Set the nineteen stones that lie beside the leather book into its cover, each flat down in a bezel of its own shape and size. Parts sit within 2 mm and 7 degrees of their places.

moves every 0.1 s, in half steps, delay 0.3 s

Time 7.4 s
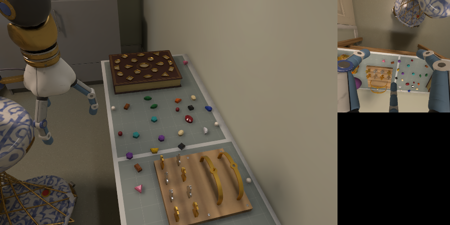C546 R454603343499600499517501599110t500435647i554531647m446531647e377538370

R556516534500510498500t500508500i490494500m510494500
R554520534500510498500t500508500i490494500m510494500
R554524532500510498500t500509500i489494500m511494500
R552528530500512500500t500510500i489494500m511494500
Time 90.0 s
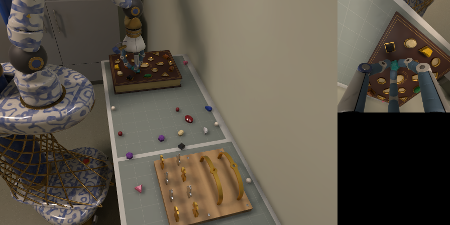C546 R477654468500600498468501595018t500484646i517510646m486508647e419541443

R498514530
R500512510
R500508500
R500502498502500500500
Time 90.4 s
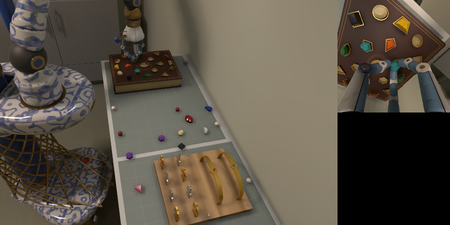C546 R475656488500600498468502595018t500484646i517510646m486508647e421544452

hold
hold
R502500500
R502502500500498500500
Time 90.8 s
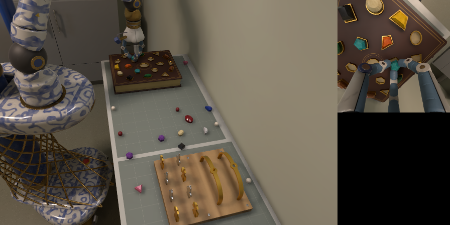C546 R475658489500600499469501595018t500484646i517510646m486508647e422545453

R500506500500496500500
R500508500
R500508500
R500506500
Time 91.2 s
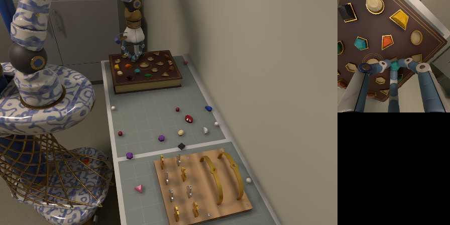C546 R475658489500600500468500595018t500484646i517510646m486508647e422545453

R500506498
hold
R500502500
R500502500
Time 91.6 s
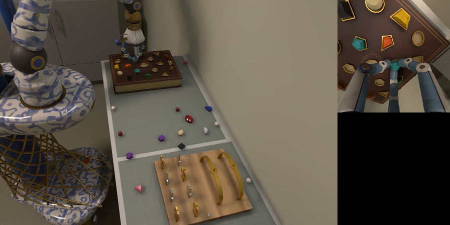C546 R475660489500600500467500594018t500484646i517510646m486508647e423546454

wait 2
R500502500t500502499i497498499m504498499
Rt500501500i499500500m500500501
Rt500499500i501501500m499501500
R500500500t500498500i502501500m499501500
R500498500t500497500i502501500m498501499
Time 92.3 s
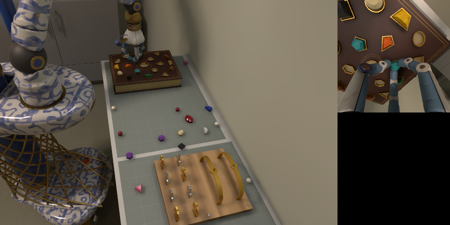C546 R475660489500600500467500594018t500484646i517510646m486508647e423546454

R500492498t500497500i502501500m498501500
R502482492t500491500i507504500m491505500
R506472482t500491500
R518472450i504503500e490486476
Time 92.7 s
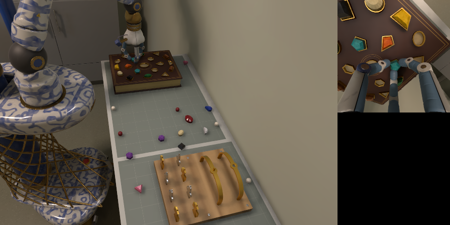C546 R475660489500600500467500594022t500482646i519511646m485509647e423546454

R529478416
R535486392
R539492382
R541498378498502500500
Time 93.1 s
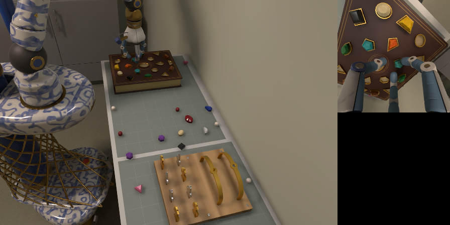C546 R477655484500600500467500594039t500473647i525514646m477513647e421543450

R543500378
R541500376
R541502378
R541504378e532510480
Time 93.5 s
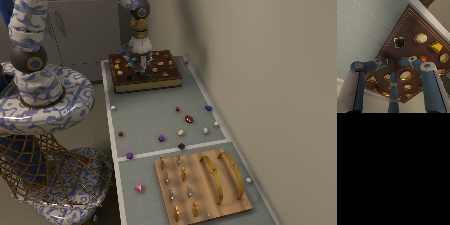C546 R485653459500600500467500595040t500472647i525515646m476514647e423541441

R541506376
R541508378498502498500
R541512378
R541518382
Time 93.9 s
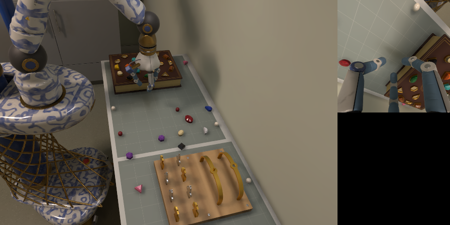C546 R494654433499600500468500595040t500472647i525515646m476514647e429542435

R537522388
R533528402
R527532420e548534472
R520538444
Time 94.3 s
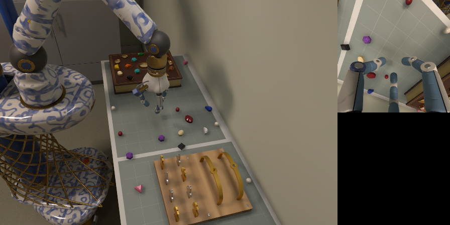C546 R503657407499600500468500595040t500472647i525515646m476514647e440547428

R512538468
R506528484
R502516496
R500506500
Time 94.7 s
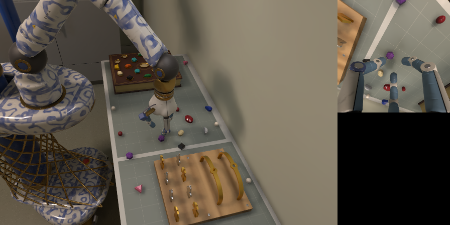C546 R508664389499600500468500595040t500472647i525515646m476514647e450554421

R500502500500502500500
R500500500
hold
hold
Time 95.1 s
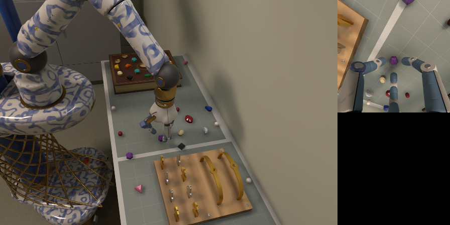C546 R509668387500600500468500595040t500472647i525515646m476514647e452556419

hold
R500512500t500505500i497498500m505497499
R500522500500502500500
R500524500500504500500t500505500i497498500m505497500
R498520500t500505500i497498500m504498500
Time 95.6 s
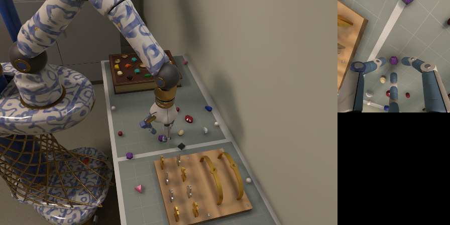C546 R509668387499600500469500595040t500472647i524515646m476514647e453556419

R498512500t500505500i497498500m504498500
Rt500505500i497498500m504498500
R500500502t500505500i497498500m504498500
Rt500505500i497498500m504498500
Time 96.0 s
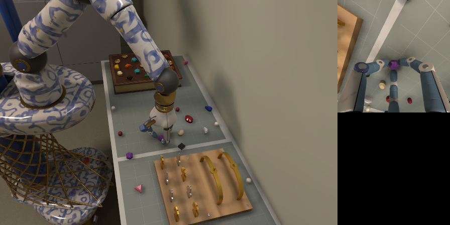C546 R509673387499600500471500596028t500479647i521512646m481511647e455558419

Rt500505500i497498500m504497500
Rt500500499i496498500m500499500
Rt500503499i497498499m504498498
Rt500506497i494496497m508495496
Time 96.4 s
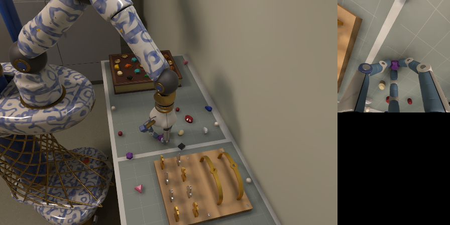C546 R509673387499600500471500596020t500484647i518510646m485509647e455558419

R500498500t500505498i497498498m506497497
R500482502i496498498
R500462506m504497498
R498450520500504500500
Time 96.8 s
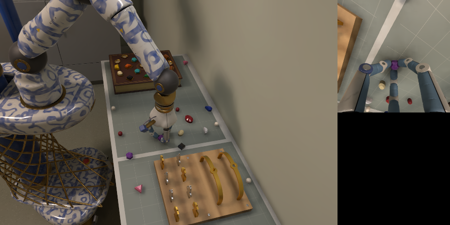C546 R509673387499600500471500596018t500485647i517510647m486508647e455558419

R494450534500506500500
R492454554500508500500i495497497m505496497
R491460574500510500500e468476542
R489466594500512502500t500505498m506496497
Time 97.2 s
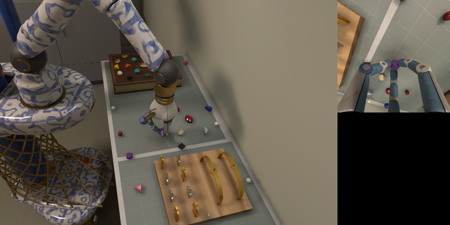C546 R509665390500600500473500596018t500485646i517510646m486508647e451555420

R489472610500512502500i494496498m507496497
R487480620500514500500
R485486626502514500500
R485490628502514502500
